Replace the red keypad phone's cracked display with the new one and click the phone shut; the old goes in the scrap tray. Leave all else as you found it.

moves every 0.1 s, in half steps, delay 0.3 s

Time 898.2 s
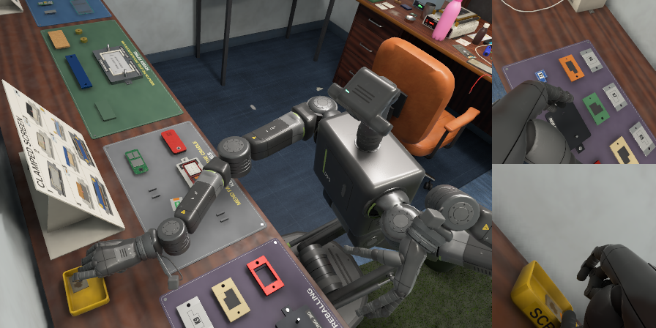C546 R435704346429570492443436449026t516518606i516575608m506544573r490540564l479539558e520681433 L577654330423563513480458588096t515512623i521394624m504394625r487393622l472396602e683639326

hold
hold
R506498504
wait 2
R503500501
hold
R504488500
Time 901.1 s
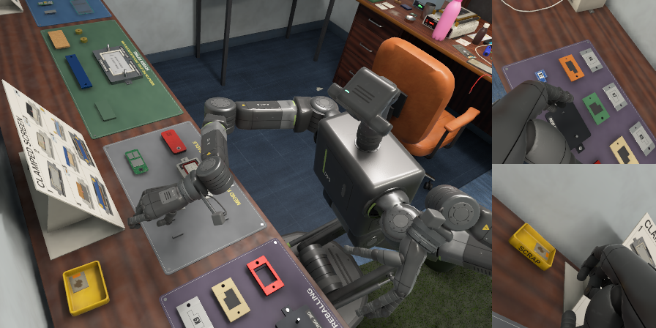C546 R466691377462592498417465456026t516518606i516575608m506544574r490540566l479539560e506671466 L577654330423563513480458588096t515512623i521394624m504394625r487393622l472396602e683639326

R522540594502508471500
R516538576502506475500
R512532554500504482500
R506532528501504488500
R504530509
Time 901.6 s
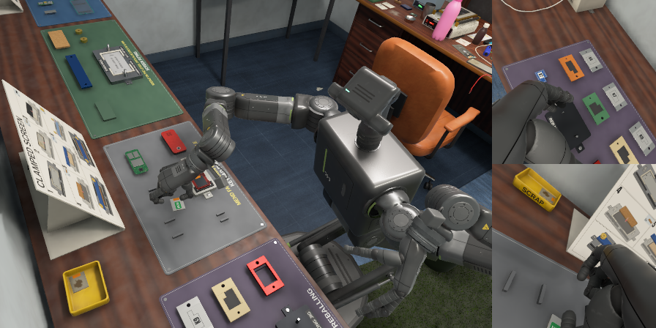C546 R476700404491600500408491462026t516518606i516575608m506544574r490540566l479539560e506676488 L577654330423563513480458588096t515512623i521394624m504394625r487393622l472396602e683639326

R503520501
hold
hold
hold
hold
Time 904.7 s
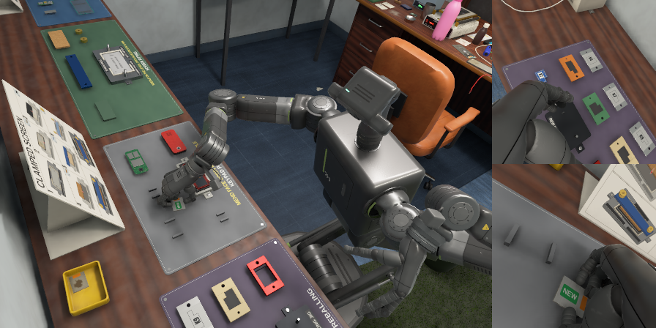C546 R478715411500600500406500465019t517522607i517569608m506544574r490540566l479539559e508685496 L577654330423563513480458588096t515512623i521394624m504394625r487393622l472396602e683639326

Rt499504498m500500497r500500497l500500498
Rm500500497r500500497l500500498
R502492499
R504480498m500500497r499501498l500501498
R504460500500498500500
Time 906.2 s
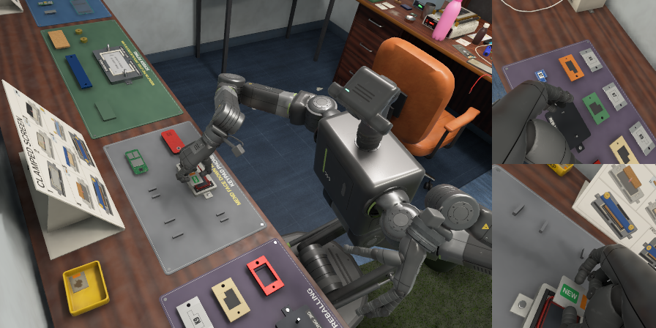C546 R490703429499600500413499450018t517523607i518569609m506544564r490542557l478541552e514679515 L577654330423563513480458588096t515512623i521394624m504394625r487393622l472396602e683639325

hold
R502500499
hold
hold
R502510499496502511500
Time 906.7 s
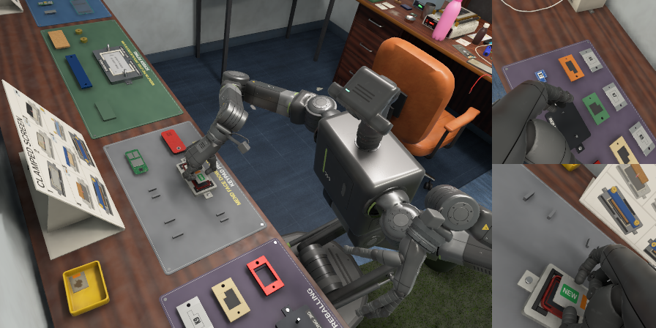C546 R492706432500600500416500446018t517523607i518569609m506544564r490542557l478541552e517681520 L577654330423563513480458588096t515512623i521394624m504394625r487393622l472396602e683639325

R502518499495504522500
R504518500497502521500
R504512498498500514500
R504508498
R504504498501500502500
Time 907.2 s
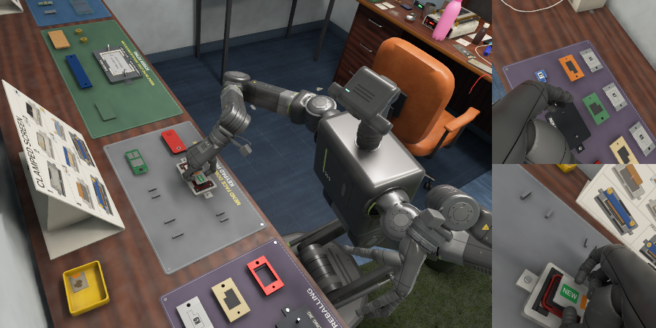C546 R492708433491600498415492447018t517523607i518569609m506544564r490542557l478541552e518683522 L577654330423563513480458588096t515512623i521394624m504394625r487393622l472396602e683639325

hold
R505500496
R507500497
R509500496501500497500e503494512
R505500497500500491500
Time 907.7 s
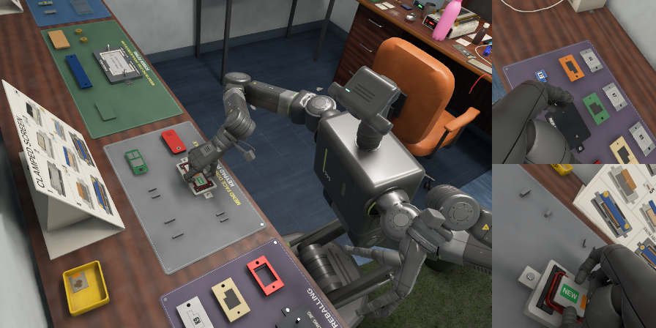C546 R492711433485599498416486448018t517523607i518569609m506544564r490542557l478541552e519684523 L577654330423563513480458588096t515512623i521394624m504394625r487393622l472396602e683639325

R502502499498500486500
R500504500497500484500
R500504500499500483500
hold
R501500497t500502499i500495498
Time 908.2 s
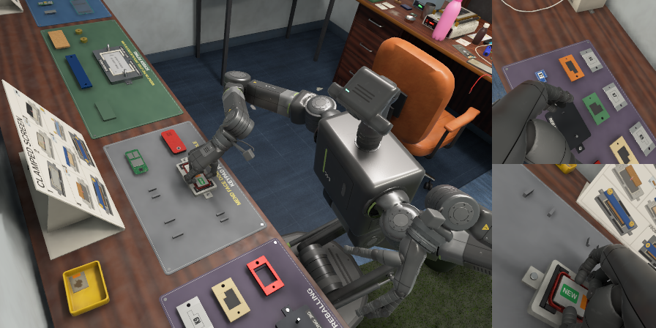C546 R492711432491600497415491448018t517523607i518569609m506544564r490542557l478541552e519683523 L577654330423563513480458588096t515512623i521394624m504394625r487393622l472396602e683639325

Rt500501500i500498500
Rt500499500i500501500
Rt500498500i500502500
Rt500497500i500503500
hold
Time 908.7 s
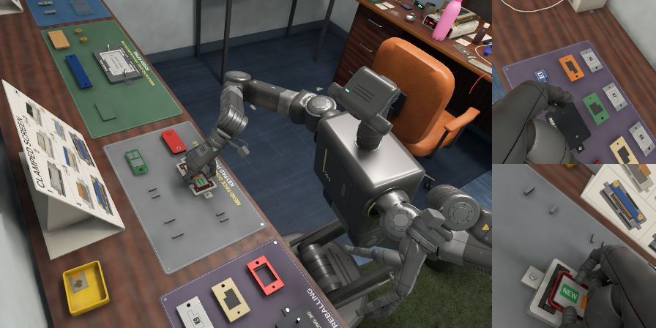C546 R492712432499600496415497447018t517523607i517569609m506544564r490542557l478541552e519683523 L577654330423563513480458588096t515512623i521394624m504394625r487393622l472396602e683639325

hold
Ri500501500
Rt499499500
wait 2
R504496498
R504490498
R504482498502500499500t501501500i500501500m500500503r500500502l500499502
R504478498504500498500t501502500m500500506r500499504l501498503
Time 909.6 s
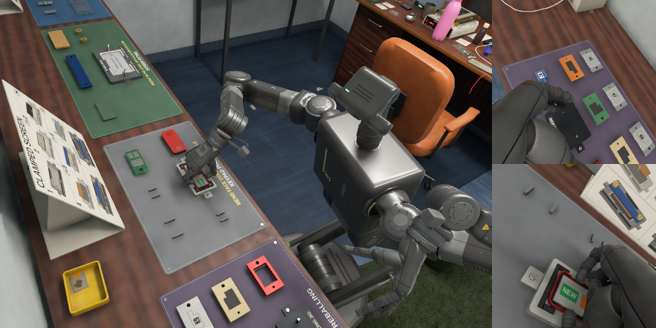C546 R492712433498600496415497448024t516519607i517572609m506544564r490542557l478541552e519683523 L577654330423563513480458588096t515512623i521394624m504394625r487393622l472396602e683639325

R503474496505498497500i499500499m500500506l500499505
R503476496m500500506
R503486496r500500502l500500503
R504494498502500499500m500500503r500500502
Rr500500502l500500502
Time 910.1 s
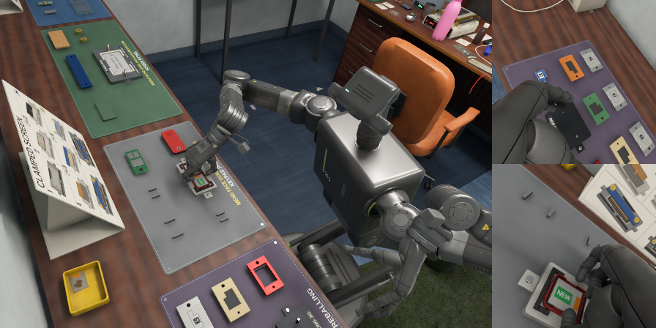C546 R492707433500600499415499447023t517521607i517573608m506544570r490541561l479539555e517681521 L577654330423563513480458588096t515512623i521394624m504394625r487393622l472396602e683639325

Rr500500502
R502498499t500497500i500503500r500500502l501500501
R500490500t499495500i499505500
R495482503r500499501
R477484508i500502500r500499501
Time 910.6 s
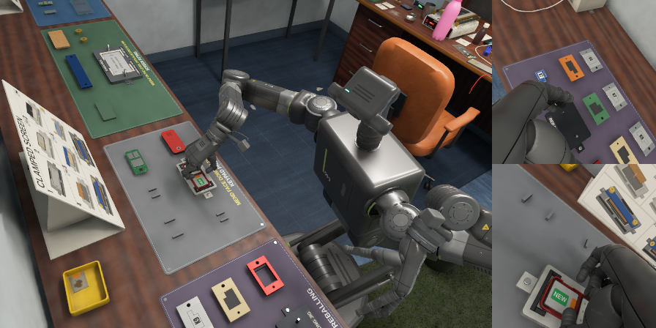C546 R492705433500600500415500447022t517521607i517573608m506544574r490541564l478540559e517680520 L577654330423563513480458588096t515512623i521394624m504394625r487393622l472396602e683639325

R455492517
R429498527
R411500535
R405500538
R403500539
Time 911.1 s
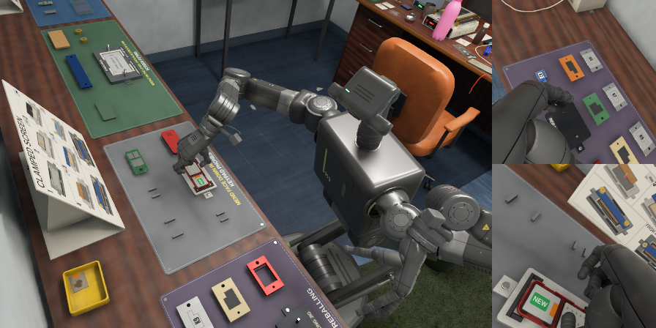C546 R484702436501600500415500447029t516517607i516577608m506544574r490540566l479539559e517679521 L577654330423563513480458588096t515512623i521394624m504394625r487393622l472396602e683639325

R403500539
R402498537e492496488
R406498535
R411498535
R429502527
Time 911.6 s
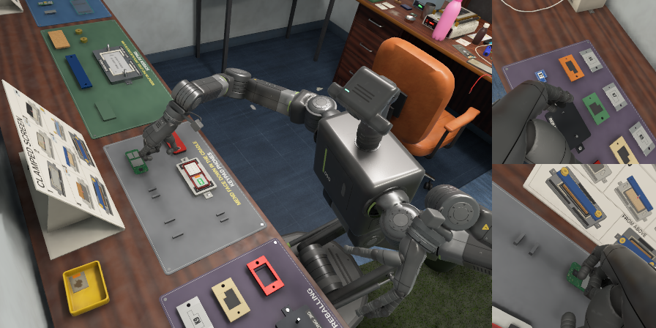C546 R457703447501600500415501447029t516517607i516577608m506544574r490540566l479539559e518679522 L577654330423563513480458588096t515512623i521394624m504394625r487393622l472396602e683639325

R451506518
R477516508502498504500
R494522501
R504516498
hold
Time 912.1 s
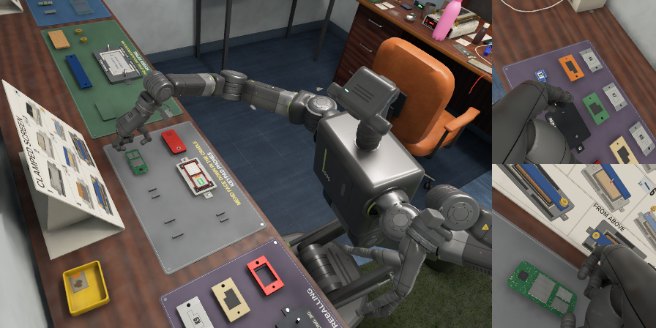C546 R437704455501600500415501447029t516517607i516577608m506544574r490540566l479539559e515678517 L577654330423563513480458588096t515512623i521394624m504394625r487393622l472396602e683639325

hold
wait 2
R503514496498502501500
R503528496498504501500
R502532499
R502526499500502500500
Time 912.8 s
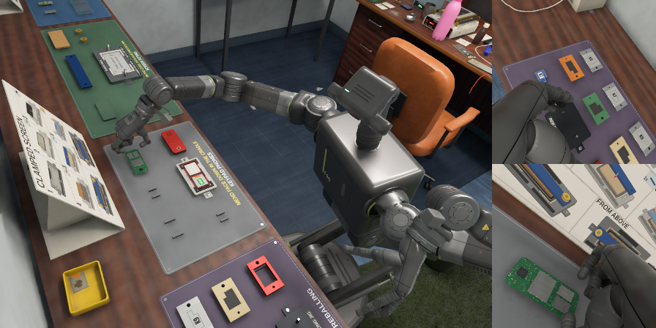C546 R437706455500600500416500446029t516517607i516577608m506544574r490540566l479539559e515679517 L577654330423563513480458588096t515512623i521394624m504394625r487393622l472396602e683639325

R504518500
R504508498
hold
hold
Rt500502500i500497500
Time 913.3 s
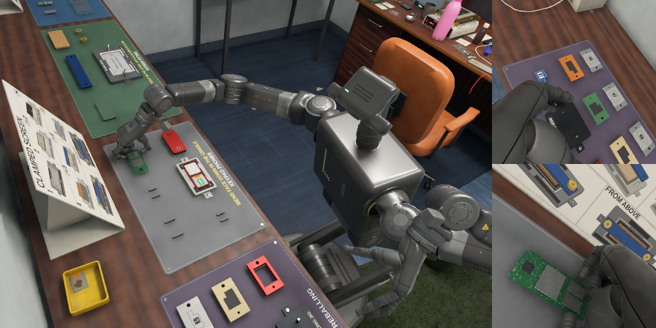C546 R436714455500600500415500448029t516517607i516577608m506544574r490540566l479539559e516683518 L577654330423563513480458588096t515512623i521394624m504394625r487393622l472396602e683639325

Rt501505500i501495500
Ri501495500
Rt501504500i501495500
Rt500500499i500499499
Rt500502499i500497499m500500497r500501498l500500498
Rr500500497
